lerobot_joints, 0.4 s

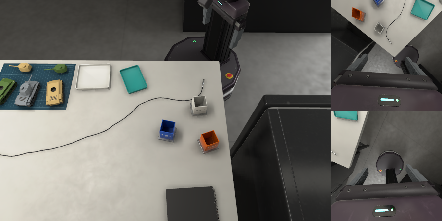R joints 157 0 -129 112 -28 49 -153, 374 28 262, 0 0 -100, 0 -100 0, 110. L joints -4 135 5 106 -75 42 116, 406 424 301, 0 0 -100, 1 -100 0, 110. Torso joints 697. Camera 859 803 845, -28 -40 -87, -82 57 0
{"right_j1.pos": 157.2, "right_j2.pos": 0.2, "right_j3.pos": -128.9, "right_j4.pos": 112.5, "right_j5.pos": -27.9, "right_j6.pos": 49.4, "right_j7.pos": -153.2, "right_grip.pos": 100, "left_j1.pos": -3.7, "left_j2.pos": 134.7, "left_j3.pos": 5.3, "left_j4.pos": 106.1, "left_j5.pos": -74.6, "left_j6.pos": 42.2, "left_j7.pos": 116.2, "left_grip.pos": 100, "t1.pos": 697.3}

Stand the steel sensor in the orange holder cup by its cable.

{"right_j1.pos": 157.1, "right_j2.pos": 0.1, "right_j3.pos": -128.9, "right_j4.pos": 112.3, "right_j5.pos": -27.9, "right_j6.pos": 49.3, "right_j7.pos": -153.1, "right_grip.pos": 100, "left_j1.pos": 4.7, "left_j2.pos": 128.6, "left_j3.pos": -3.1, "left_j4.pos": 106.3, "left_j5.pos": -74.6, "left_j6.pos": 36.3, "left_j7.pos": 115.4, "left_grip.pos": 100, "t1.pos": 697.2}
